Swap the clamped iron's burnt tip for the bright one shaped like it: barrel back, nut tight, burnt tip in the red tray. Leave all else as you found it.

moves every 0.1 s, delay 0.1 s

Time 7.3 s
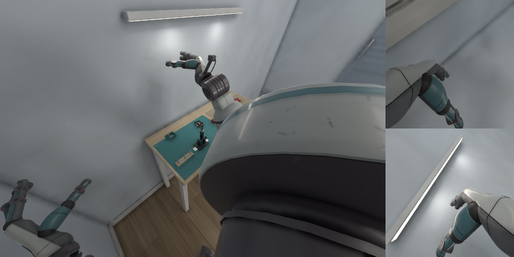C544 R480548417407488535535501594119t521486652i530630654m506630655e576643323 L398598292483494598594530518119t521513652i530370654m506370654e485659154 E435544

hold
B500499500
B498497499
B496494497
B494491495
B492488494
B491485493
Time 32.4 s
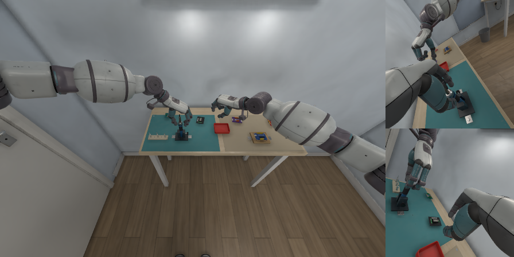C549 R536630399474593526434463565016t521532653i523583654m509554593e643588284 L481632382500600501400500505033t521469653i534415655m508415655e378541318 E500549

L500501502499550500500e540517524
L501500501500554500500e549511527
L501502500500555501500e554507527
L501499502500555501500e556500525
L501502500500555502500
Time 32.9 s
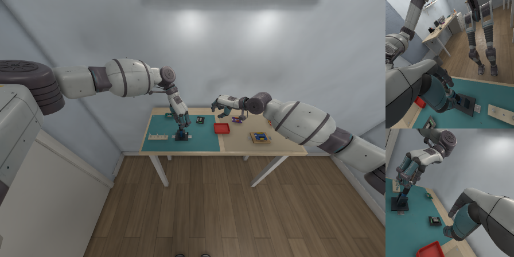C549 R536630399474593527434463565016t521532653i523583654m509554593e643588284 L481632383502600501447500585033t521469653i534415655m508415655e401547330 E500549

L501501500500556502500e549494517
L500500501501556502500
L500500501501555502500e535485510
L500500501501555502500
L500499501501543502500e516484504
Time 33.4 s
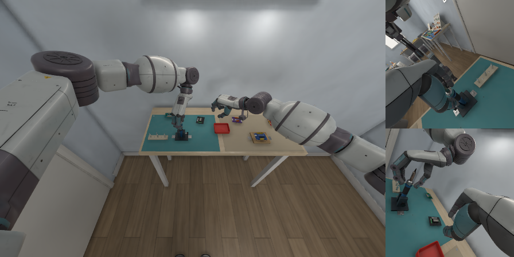C549 R536630399474593526434463565016t521532653i523583654m509554593e642588284 L481632382502600499546500589033t521469653i534415655m508415655e420542336 E500549

L500500500501521502500
L500500501
L499500502501501501500
hold
L500500500
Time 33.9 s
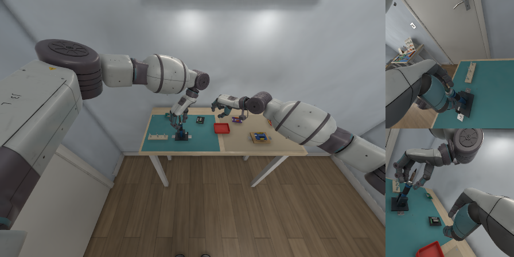C549 R536630399474593526434463565016t521532653i523583654m509554593e643588284 L481632382500600499570500571033t521469653i534415655m508415655e422540337 E500549

Lt500496500i500504500m501504500
Lt500495500i500505500m501506500
Lt500495500i500506500m500506500
Lt500496500i500506500m500506500
Lt500496500i500506500m500506500
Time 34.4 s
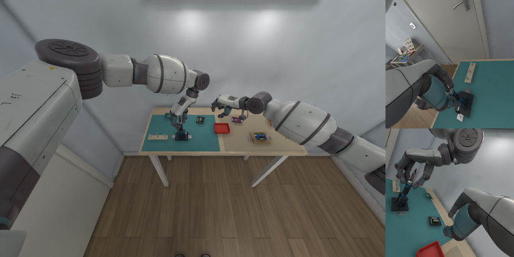C549 R536630399474593526434463565016t521532653i523583654m509554593e643588284 L481632382500600500570500571022t522464653i534421655m509422655e422540337 E500549

Lt500496500i500506500m500506500
Lt500498500i500501500m500501499
Lt500495499i499503499m500504498
Lt501490497i499505498m499506497
Lt501487496i499507498m499507497
L500500500500488500500t501490497i499505498
L500500500501467500500t500493498m500505498e492510498
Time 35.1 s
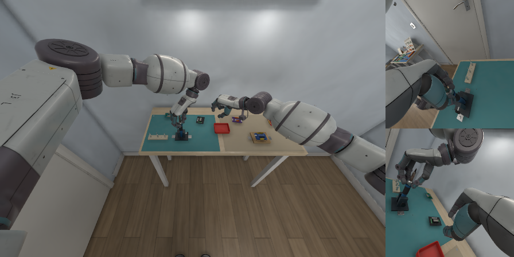C549 R536630399474593526434463565016t521532653i523583654m509554593e643588284 L481632382500600500568500573014t522460653i534425655m509425655e421541337 E500549

L500500500501452500500
L500500500500447500500t501492498e477513494
L500500500499446500500t501490497
L501499500500446500500t502489497i499505499m500506498e461507488
L501499499500446499500t501488496i499506498e454502484
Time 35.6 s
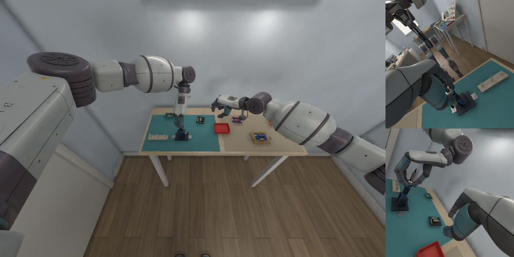C549 R536630399474593526434463565016t521532653i523583654m509554593e643588284 L481632382499600500484500599015t521461653i533425654m509426655e408547333 E500549

L501499499500446499500t501488497
L500499499500446499500e448497476
L501499499501447499500
L501499499501449499500e454486474
L501499499501452499500
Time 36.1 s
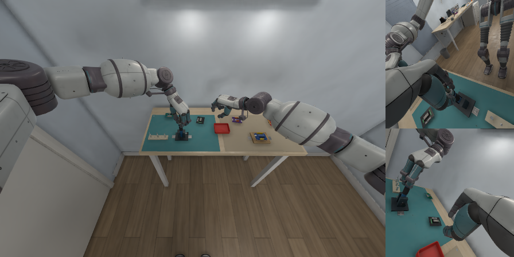C549 R536630399474593526434463565016t521532653i523583654m509554593e643588284 L481633383498600499408499540015t521461653i533427654m509426655e383543321 E500549

L502499499501456499500e473474482
L502499498501464499500
L502499498501472499500e493469493
L502500499501475500500t504486496i499503499
L503500498501476500500e516452504
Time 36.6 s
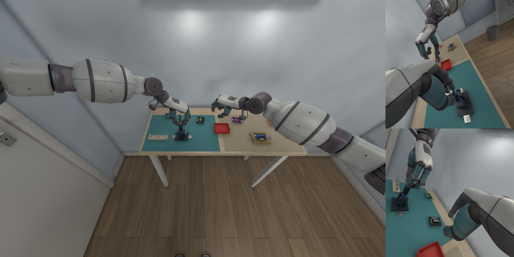C549 R536630399474593526434463565016t521532653i523583654m509554593e643588284 L481632383500600499404499471015t520462653i533427654m509426655e376527315 E500549

L503500498501481500500
L502500498500487500500
L502501499500491500500
L502501498500492501500
L501501498500492501500e529467506
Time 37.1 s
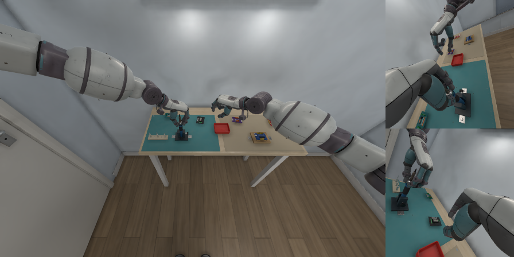C549 R536630399474593526434463565016t521532653i523583654m509554593e643588284 L481632383501600499416500446015t520462653i533428654m509427655e384510317 E500549

L502501498500492501500e516483503
L502501498500492501500
L502501498500491501500
L501500499501491501500
L501500499501491500500
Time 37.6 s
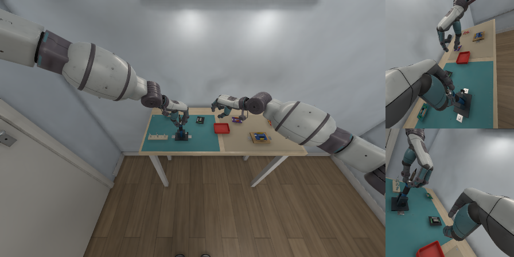C549 R536630399474593526434463565016t521532653i523583654m509554593e643588284 L481632383500600499426500433015t520462653i533428654m509426655e387506318 E500549

L502500499501491500500
L502500499500490501500
L502500499500479501500e490524499
L501500500500467501500
L501500500501459501500t505486496i500502500m499507497e502527507
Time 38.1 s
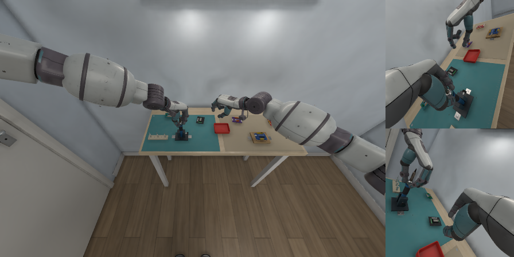C549 R536630399474593526434463565016t521532653i523583654m509554593e643588284 L481632382500600499445499416015t520462653i533427654m509425655e379518316 E500549

L501500500501453501500e520519516
L502499500501449502500
L502500500500447502500e540512525
L501500501500446502500e547510526
L501500501500446503500
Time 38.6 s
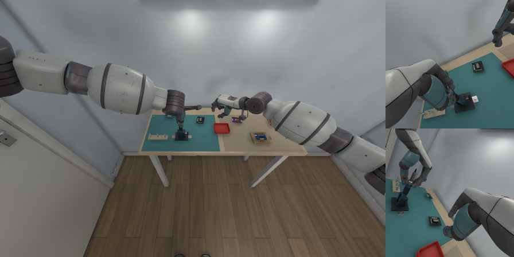C549 R536630399474593526434463565016t521532653i523583654m509554593e643588284 L481632383502600500540499408015t522461653i533426654m509425655e393530326 E500549

L501500500499447503500e546517521
L501500501499447503500e545511518
L501500501499447503500e542513515
L501500500499447502500e537510512
L501500500499455502500e533496509
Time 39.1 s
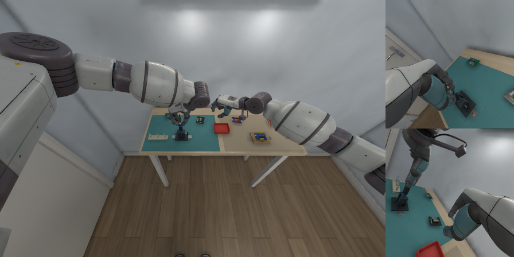C549 R536630399474593526434463565016t521532653i523583654m509554593e642588284 L481632383501600500599499485014t523460653i533426655m509425655e413537335 E500549

L501500500499475502500t501488497i499504499
hold
hold
Lt500492498i500503499m500507497
Lt500496499i500502499m500504498
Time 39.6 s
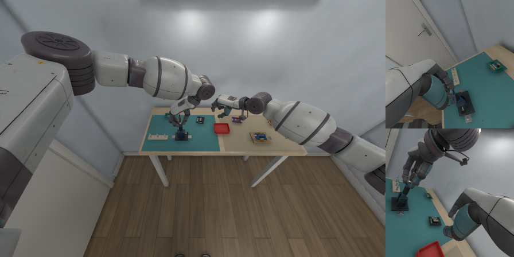C549 R536630399474593526434463565016t521532653i523583654m509554593e643588284 L481632382500600500599500517014t523460653i533426655m509425655e419536336 E500549

Lt500499500i500501500m500501500
L500500500500501500500t500500499i500499500m500499500
Lt500500499
L500500500500502500500t500501500i499499500m500499500
L500500500500504500500i499499500m500498500e500495500
L500500500500507499500t500504500i499495500m500495500e498493499
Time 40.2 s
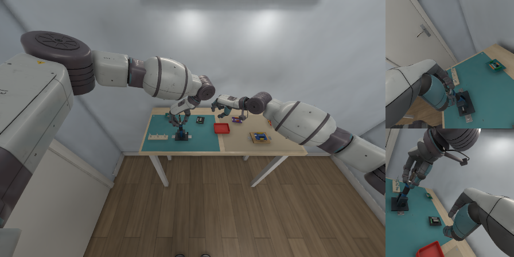C549 R536630399474593526434463565016t521532653i523583654m509554593e643588284 L481632382500600500599500513019t523462653i533424655m509423655e419535336 E500549

L500500500500515499500t500507500i500489499m500491499
L500500500500526500500t499507500m500493499
L500501499500540500500t499503501i501496500m500497500e482482494
L500499500500551499500
L500498499500555499500e464476486
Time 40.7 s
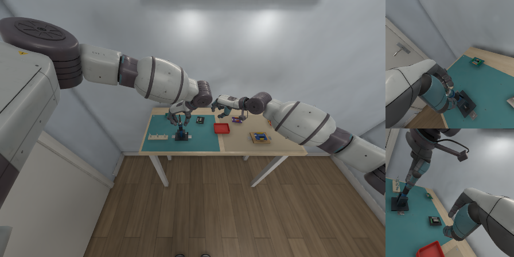C549 R536630399473593526434463565016t521532653i523583654m509554593e642588284 L481632383499600499589500455034t522469653i534414654m509415655e411528333 E500549

L500499498501555498500i500501500e461477483
L500499499501555498500
L500500499500555498500e454487477
L500500499500555498500
L500499500500554498500e460490476
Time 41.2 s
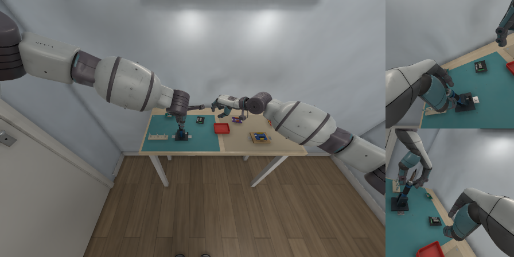C549 R536630399473593527434462565016t521532653i523583654m509554593e643588284 L481632382498600500506500400033t522469654i534415654m509415655e390519323 E500549

L499500500500551498500e474485481
L500499500499547497500
L500499501499532497500
L500500501500517498500e506484499
L500500501500510499500
